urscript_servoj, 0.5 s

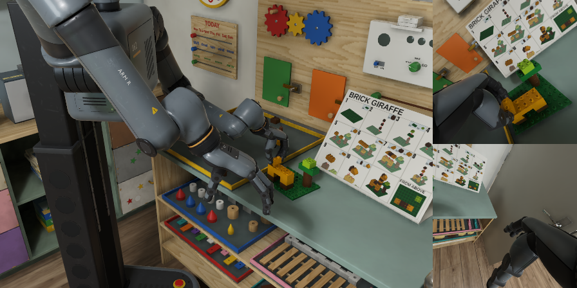R joints 1 147 -42 144 -17 -12 145, 395 -315 986, 0 0 -100, 100 0 0, 96, tips 17 -13 122, 29 106 123, 6 107 125, -18 107 121. L joints 7 33 -45 109 -11 -90 92, 491 204 788, 3 1 -100, -73 -68 -3, 25, tips 16 -25 123, 25 -66 125, 6 -67 124, -14 -42 56. Torso joints 680. Base. Camera 438 -987 1464, -11 88 -47, 99 12 -1
servoj([0.0195, 2.5581, -0.7328, 2.5076, -0.2943, -0.2040, 2.5347]) # right
rq_move(0) # right
set_thumb([0.017, -0.013, 0.122]) # right
set_index([0.029, 0.106, 0.123]) # right
set_middle([0.006, 0.107, 0.125]) # right
set_ring([-0.018, 0.107, 0.121]) # right
servoj([0.1222, 0.5742, -0.7793, 1.8954, -0.1850, -1.5693, 1.6133]) # left
rq_move(189) # left
set_thumb([0.016, -0.025, 0.123]) # left
set_index([0.025, -0.066, 0.125]) # left
set_middle([0.006, -0.067, 0.124]) # left
set_ring([-0.014, -0.042, 0.056]) # left
set_torso([0.680])
set_base([0.000, 0.000, 0.0000])

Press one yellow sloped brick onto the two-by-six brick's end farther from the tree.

servoj([0.0092, 2.5590, -0.7202, 2.5043, -0.2875, -0.2044, 2.5346]) # right
servoj([0.1155, 0.5658, -0.7910, 1.8553, -0.1977, -1.5324, 1.6297]) # left
rq_move(227) # left
set_thumb([0.023, -0.065, 0.105]) # left
set_index([0.023, -0.043, 0.116]) # left
set_middle([0.006, -0.048, 0.115]) # left
set_ring([-0.013, -0.043, 0.056]) # left
set_base([0.000, 0.000, -0.0002])
